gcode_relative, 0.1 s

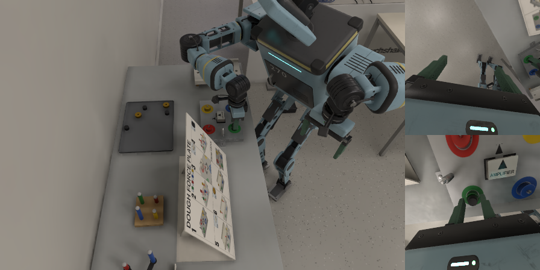R 418 -15 57, -1 1 -100, -57 -82 0, 34. L 435 348 287, 0 0 -100, 0 -100 0, 110. Base. Camera 1069 535 1006, -41 -48 -77, -76 66 -1

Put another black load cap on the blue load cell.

T1 G91 G1 X5.1 Y-9.8 Z15.6 A0.0 B0.0 C0.0 S37.1
